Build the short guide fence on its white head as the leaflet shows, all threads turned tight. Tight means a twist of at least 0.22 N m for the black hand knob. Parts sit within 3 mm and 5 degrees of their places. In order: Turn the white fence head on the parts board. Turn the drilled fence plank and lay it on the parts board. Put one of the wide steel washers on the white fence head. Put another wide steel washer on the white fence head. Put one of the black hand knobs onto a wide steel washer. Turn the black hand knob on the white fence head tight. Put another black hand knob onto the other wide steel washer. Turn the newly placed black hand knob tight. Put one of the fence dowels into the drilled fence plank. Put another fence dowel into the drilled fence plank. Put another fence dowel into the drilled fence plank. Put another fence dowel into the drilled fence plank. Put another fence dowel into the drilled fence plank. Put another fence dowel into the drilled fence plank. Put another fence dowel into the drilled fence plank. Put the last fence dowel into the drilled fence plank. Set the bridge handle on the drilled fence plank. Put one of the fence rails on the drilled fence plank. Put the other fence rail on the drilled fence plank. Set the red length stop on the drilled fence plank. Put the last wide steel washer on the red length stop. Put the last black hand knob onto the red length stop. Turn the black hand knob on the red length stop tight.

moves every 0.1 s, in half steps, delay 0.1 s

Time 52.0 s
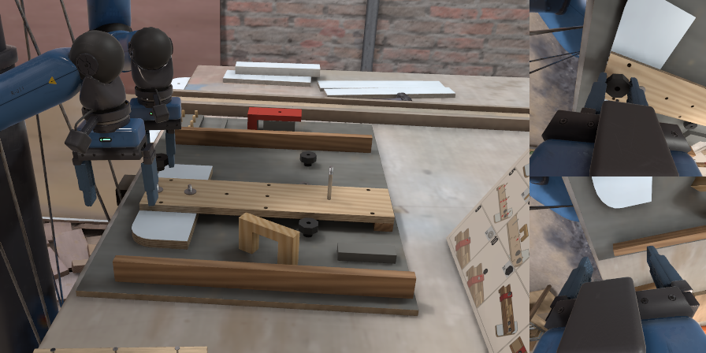C528 R443624451506600499600494493090e365592463 L447637508501600500599499516036e413592579

hold
hold
L504506480
L506514465
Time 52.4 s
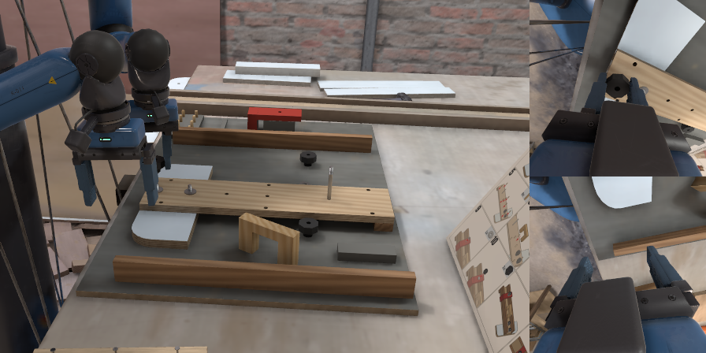C528 R443624451506600499600494493090e365592463 L447638506500600500599500517036e414592578

L504514474
L501512489
L500510500
L499510502
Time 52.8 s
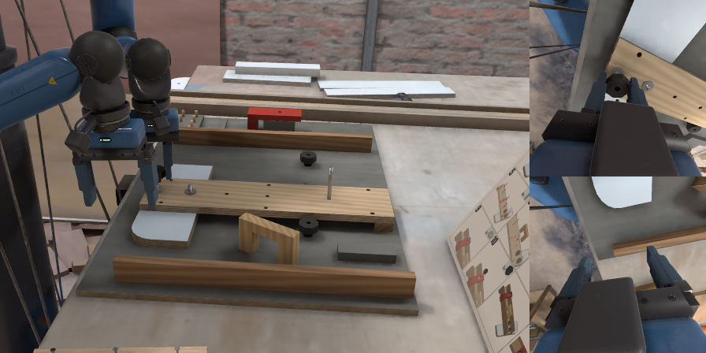C528 R443624451506600499600494493090e365592463 L447640502500600500599500517036e416593575

L499510502
L500510500
L500510500
L500508500
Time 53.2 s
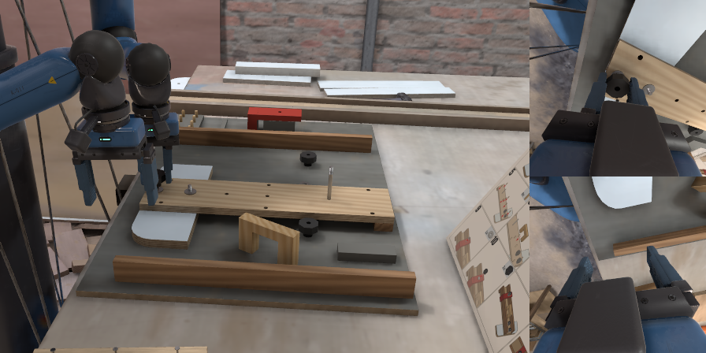C528 R443624451506600499600494493090e365592463 L447643503500600500599500517036e415593576

hold
hold
L500502500500548500500
L500502500500598500500
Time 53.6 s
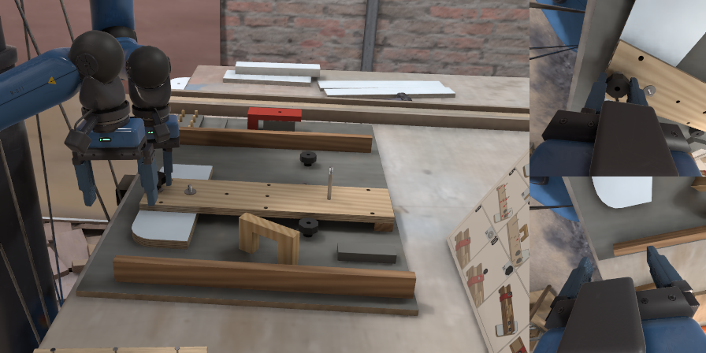C528 R443624451506600499600494493090e365592463 L447643503500600500599500511036e415593576

L500502500500616500500
L500502500500618500500
L500502500500616500500
L500502500500616500500
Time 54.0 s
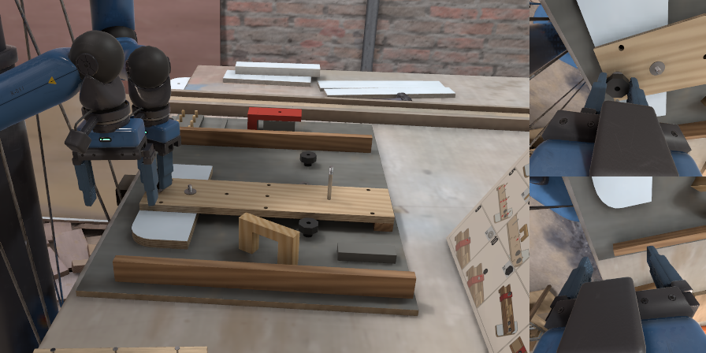C528 R443624451506600499600494493090e365592463 L447643503500600500573500431036e415593576

L500502500500618500500
L500502500500618500500
L500502500500616500500
L500502500500616500500
